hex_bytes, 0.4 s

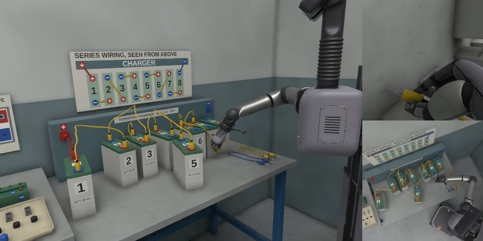R 171 447 1257, -9 84 53, -71 32 -62, 4, tips 13 27 104, 13 49 105, 5 37 56, -8 34 50. Base. Camera 503, -1 22 97, 100 4 0

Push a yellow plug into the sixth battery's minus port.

72973337165C649855FFF8008008008008008008018017F18008077EE800800800
